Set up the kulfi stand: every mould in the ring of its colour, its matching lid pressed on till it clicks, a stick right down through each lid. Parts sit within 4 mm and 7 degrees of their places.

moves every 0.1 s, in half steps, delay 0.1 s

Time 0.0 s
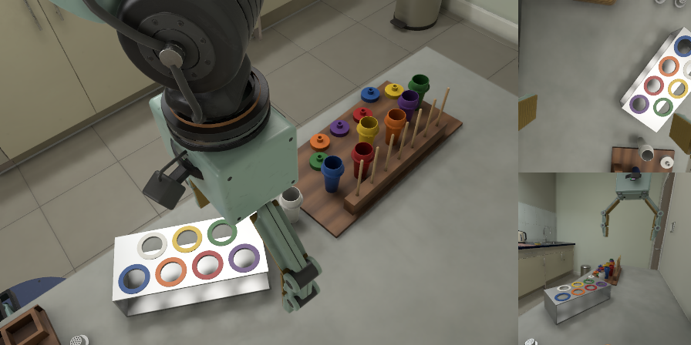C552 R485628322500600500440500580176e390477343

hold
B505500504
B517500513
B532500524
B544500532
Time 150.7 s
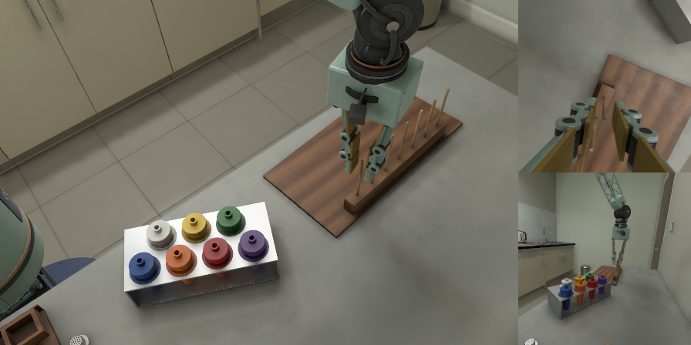C552 R534671387500600500418500557025e445508385

R502498499500500500475
hold
hold
hold
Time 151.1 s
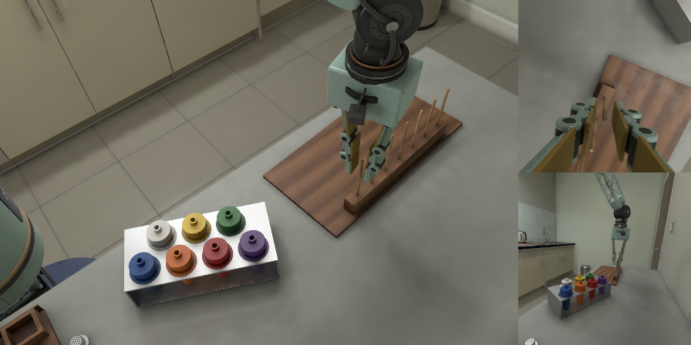C552 R534671387500600500418500557013e445508385

hold
hold
hold
hold
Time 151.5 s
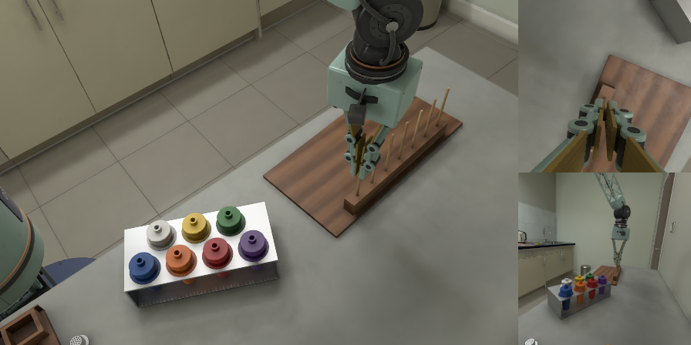C552 R534671387500600500418500557004e445508385

R500478500
R500452500
R498418501
R494404497
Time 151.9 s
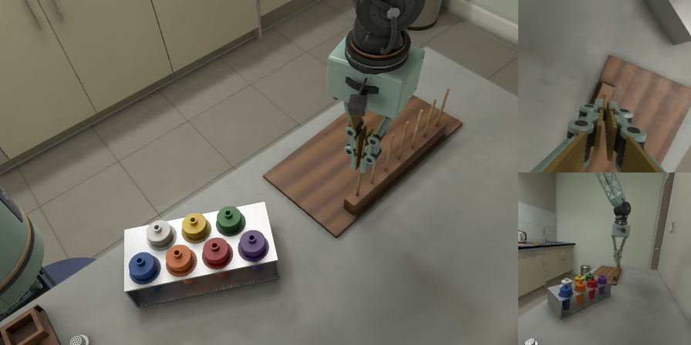C552 R534662387501600500418501557004e441503385

R465408487
R436426476
R414446468
R402458463
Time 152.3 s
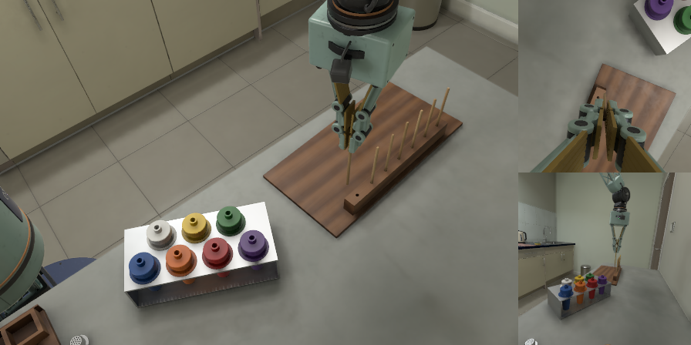C552 R525646383502600500418502557004e432492383

R398470460
R395474459
R395478459
R394482460
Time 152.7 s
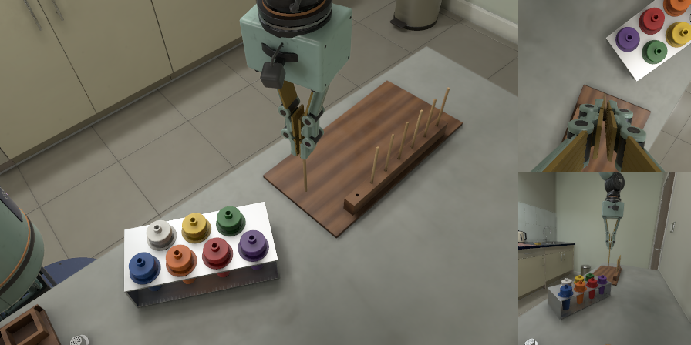C552 R500639374503600501418502557004e411475378

R393486459
R393488459
R393490459
R393492459
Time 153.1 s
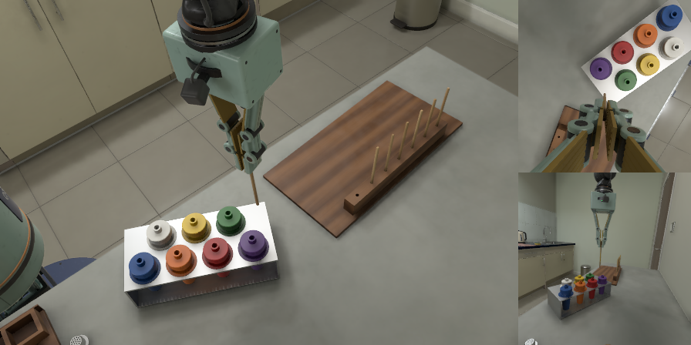C552 R478636365502600501418502557004e395466373

R393494459
R394496460
R393498459
R393502459
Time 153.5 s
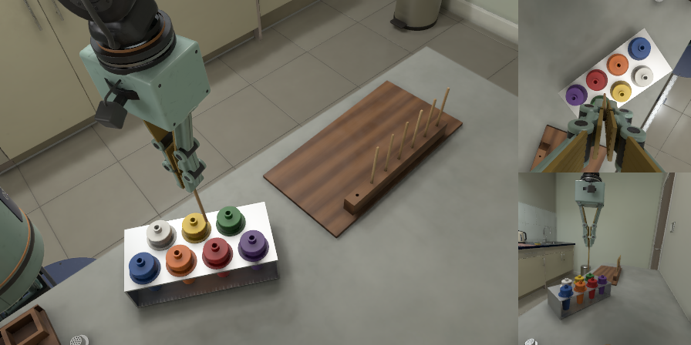C552 R458635358502600501418502557004e384460371

R394506460
R401510461
R424516469
R450520480
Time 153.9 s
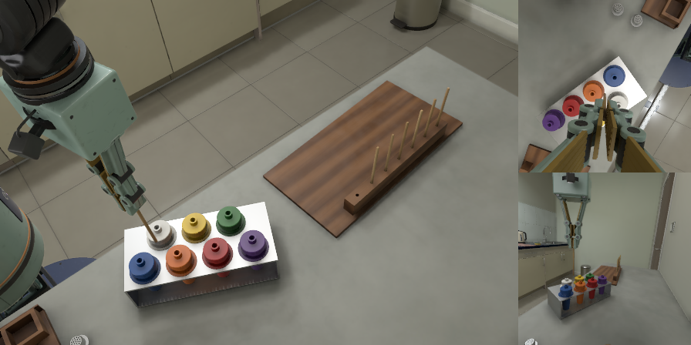C552 R435637348503600501418501557004e370455367

R476514493
R492506498
hold
hold
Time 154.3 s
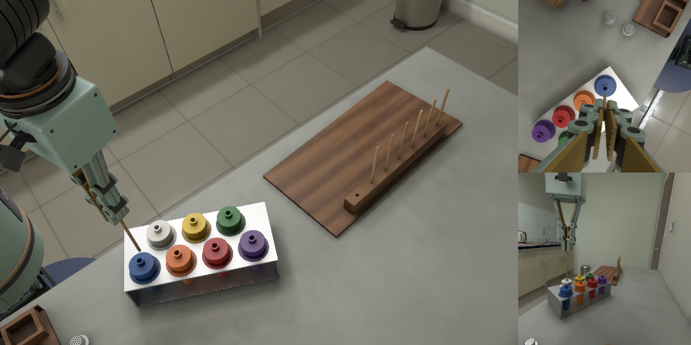C552 R432639348500600500418500557004e370455366

hold
R496510493
R492522486
R493524488
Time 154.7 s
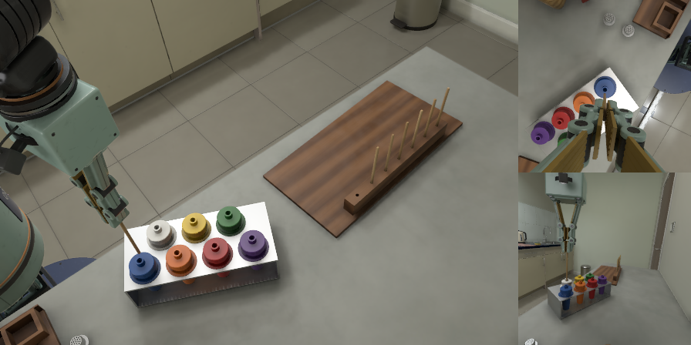C552 R432640347500600500418500557004e371455366

R495520496
R498520501497500499500
R501526502
R501540502
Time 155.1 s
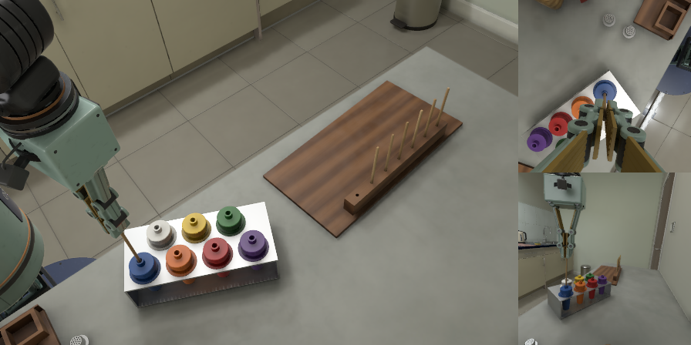C552 R431646346500600499418501557004e377458363

R500556500
R500568500
R500570500
R500560500
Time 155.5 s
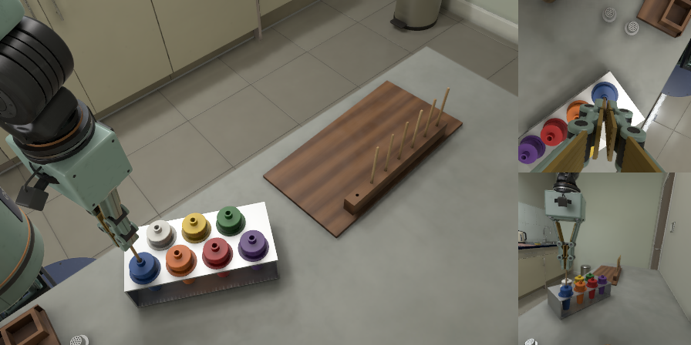C552 R431659346500600500418500557004e391465359

R500548500
R498532501
R500522500
R500512500
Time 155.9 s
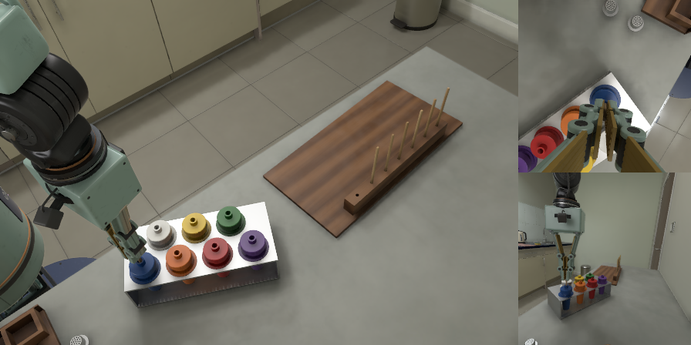C552 R431667346500600500418501557004e398469356

R500506500
R500504500
R500504500
hold
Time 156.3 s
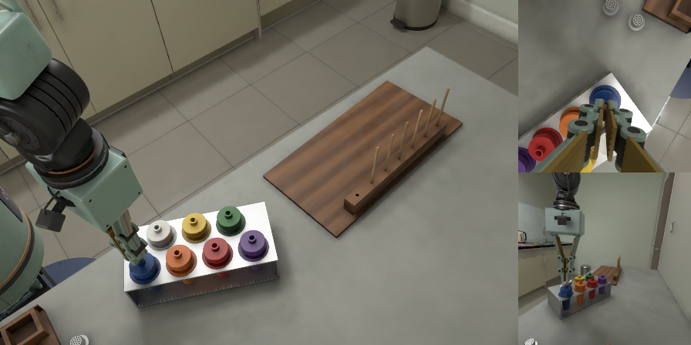C552 R431669346501600499418501557004e400470356

hold
hold
R500504500
R500506500
R500500500
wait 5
R500500500500500500518
hold
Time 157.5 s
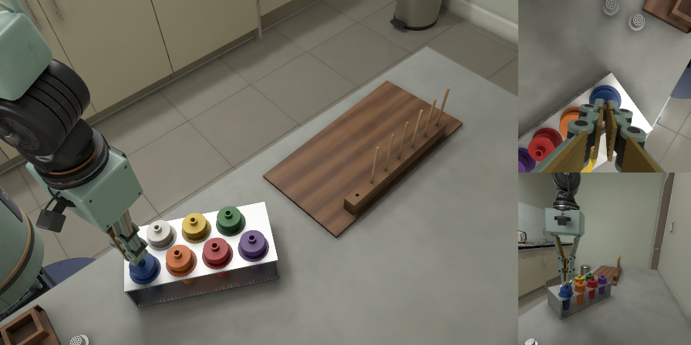C552 R431669346500600499418501557004e400470356

hold
hold
hold
hold
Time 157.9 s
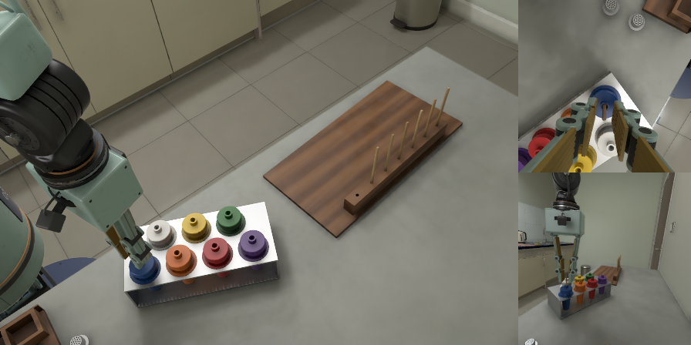C552 R431669346500600499418501557024e400470356

hold
R500484500
R500462500
R503438501
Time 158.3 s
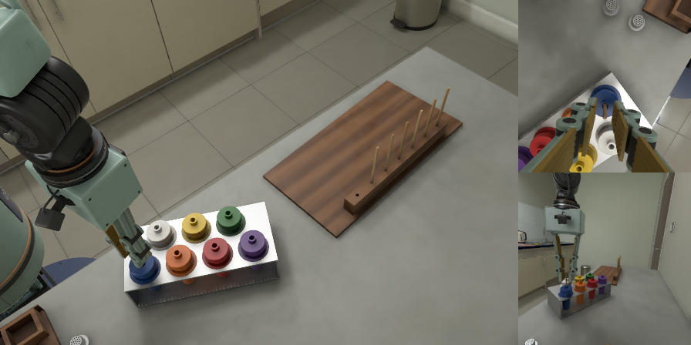C552 R431665346501600499418501557024e396468357

R508422502
R533430514
R564452529
R592478539
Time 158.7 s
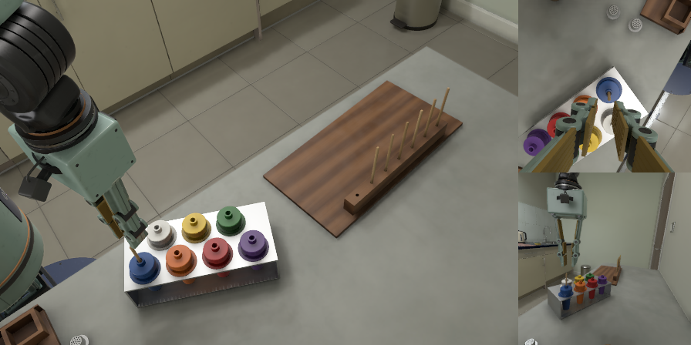C552 R438651349501600499418501557024e385461364

R601492543
R605498545
R606504547
R603502546
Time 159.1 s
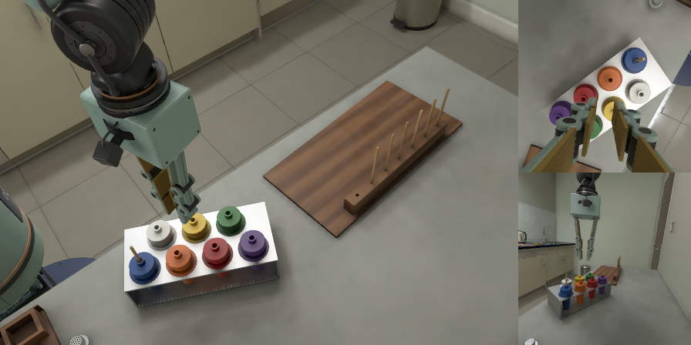C552 R459649358499600499418500557024e396466369

R605502545
R605504545
R606502547
R605504545
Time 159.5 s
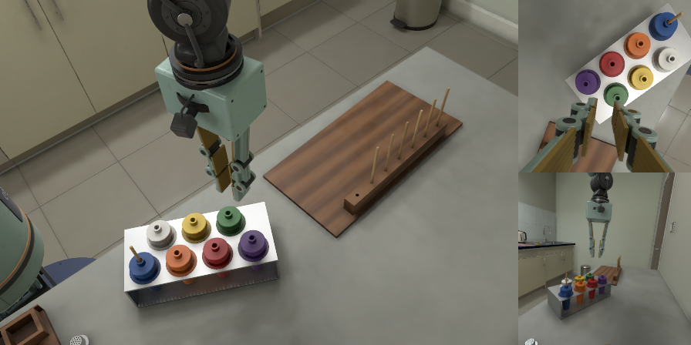C552 R481650367499600499418500557024e408473375

R602502544
R605504545
R605504545503500496500
R605506545
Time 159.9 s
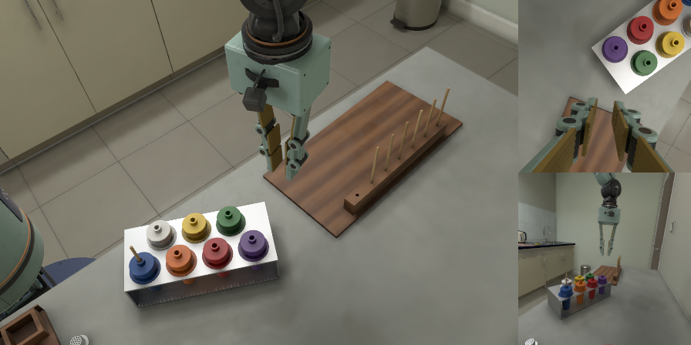C552 R503650377498600499418499557024e420482380

R605508545
R605512545
R605516545
R602522544
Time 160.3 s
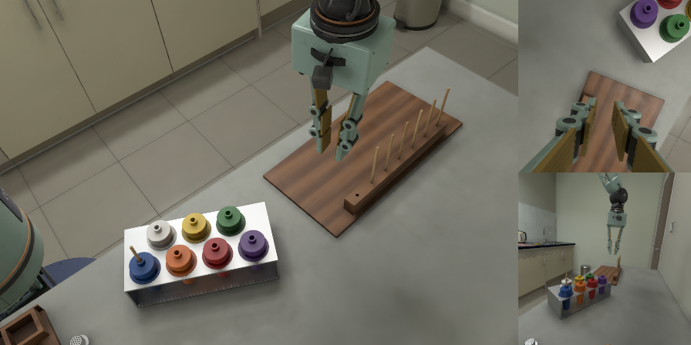C552 R525651386498600499418499557024e433494385

R598528542
R580534534
R552534524
R525524512
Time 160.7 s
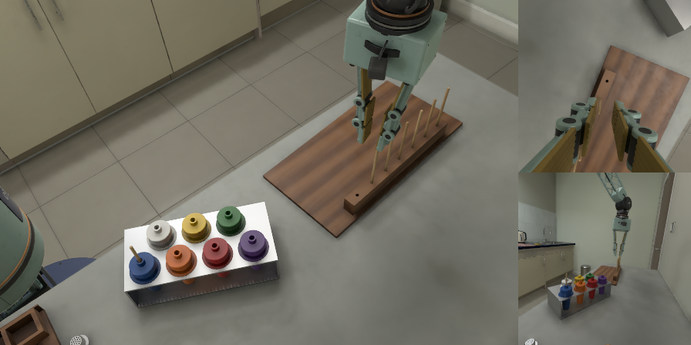C552 R541657393498600499418499557024e445507389

R509512504
R502504499
hold
hold
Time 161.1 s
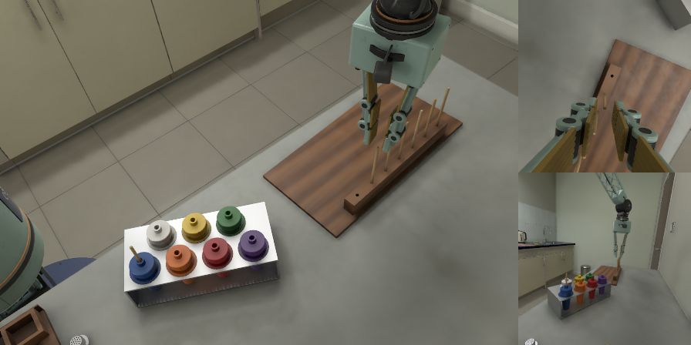C552 R542658394500600500418500557024e445508389

R498510501
R499524503
R499542503
R501554502
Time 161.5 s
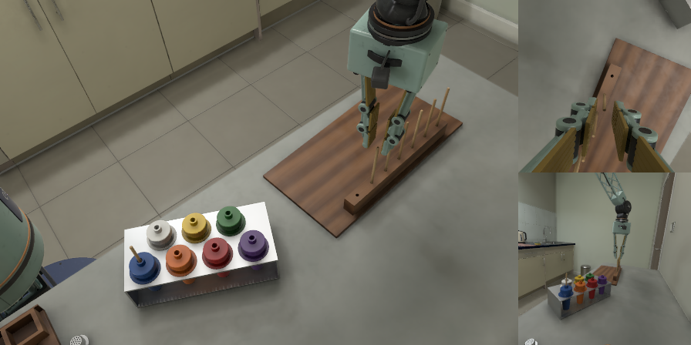C552 R542663394500600500418500557024e447510389

R500548500
R500534500
R500516500
hold
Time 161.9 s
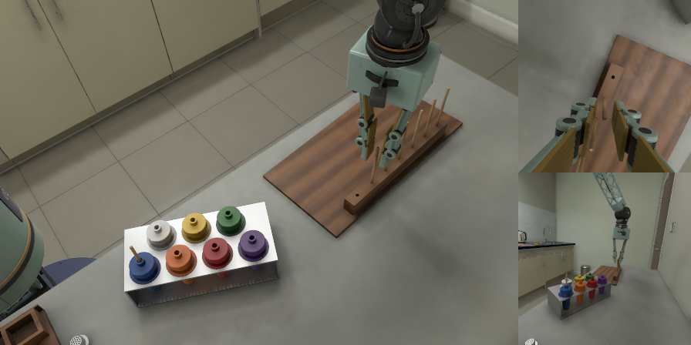C552 R542671394500600500418500557024e450514389

hold
R500500500500500500476
R500500500
hold
hold
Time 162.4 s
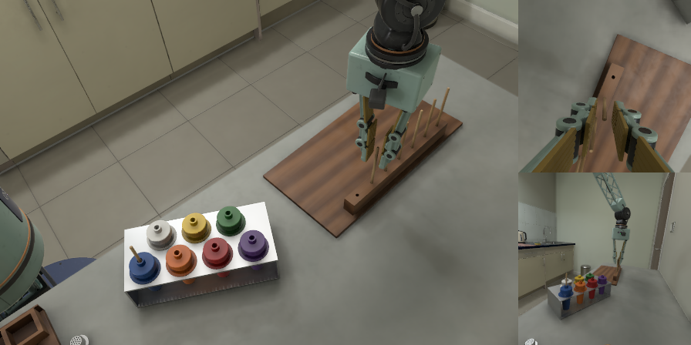C552 R542671394500600500418500557020e450514389

hold
hold
hold
hold
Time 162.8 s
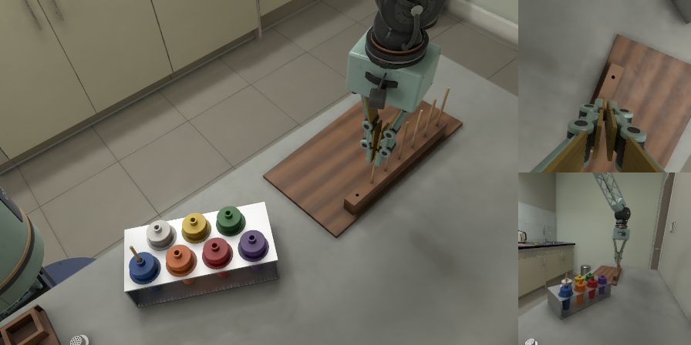C552 R542671394500600500418500557004e450514389

R500478500
R500452500
R497418499
R492404498
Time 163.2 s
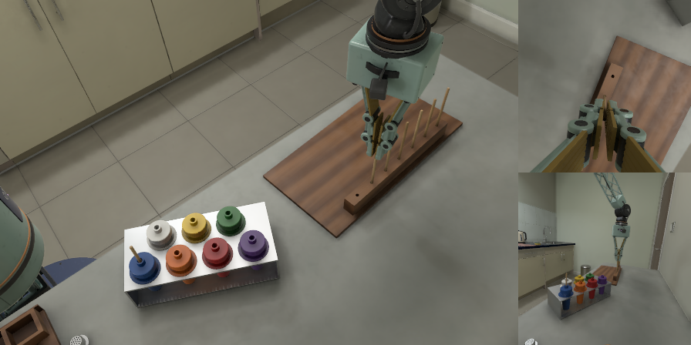C552 R542662394501600500418501557004e446508389

R465410490
R435426481
R413446475
R400456473
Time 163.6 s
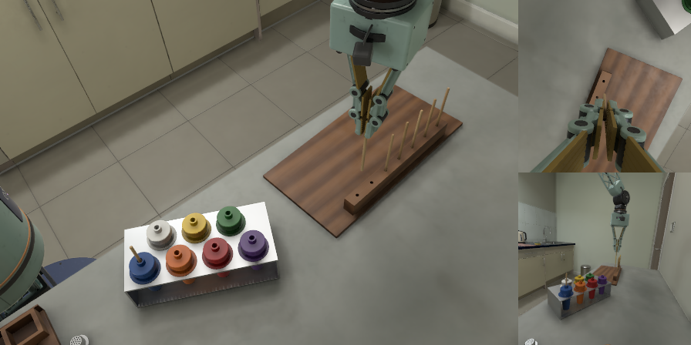C552 R530645391502600500418502557004e432493387

R394470469
R392476470
R392480470
R391482468
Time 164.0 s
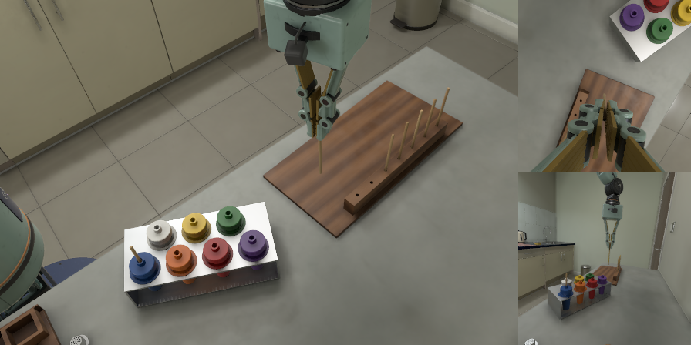C552 R511640385503600500418502557004e420482384

R391484468
R391488468
R391490468
R390492467
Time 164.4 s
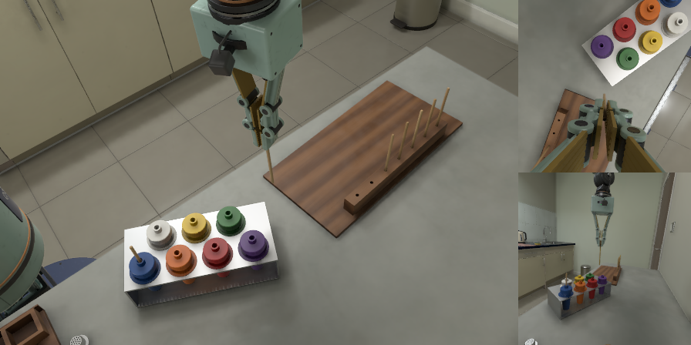C552 R485636378502600500418502557004e400468380

R390494469
R390498469
R390498469
R391500468
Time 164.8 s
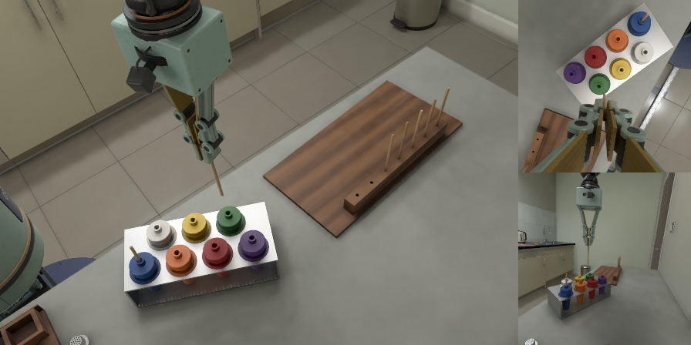C552 R461635371502600500418502557004e384460377

R392504470
R400510471
R421516477
R448520485
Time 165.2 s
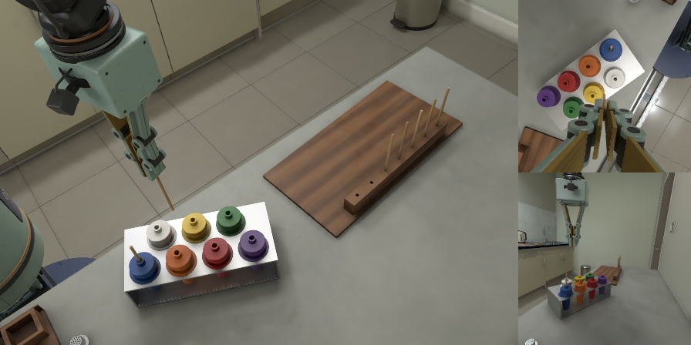C552 R441637365502600501418501557004e373455374

R476516493
hold
hold
hold
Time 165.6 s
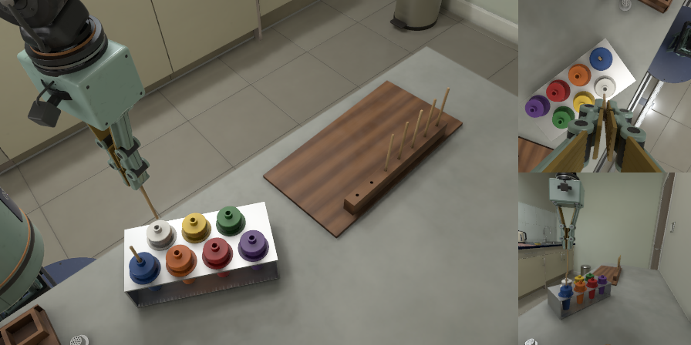C552 R437639364500600500418500557004e374456374

R496510493
R492520486
R493524488
R498520496
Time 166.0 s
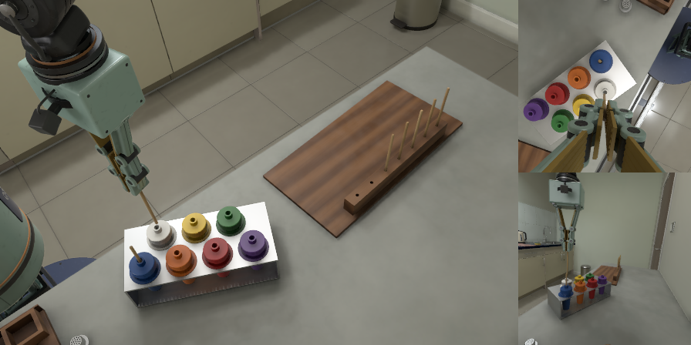C552 R437642362500600500418500557004e375456373

R500520500
R500526500
R498540501
R500556500500500500500
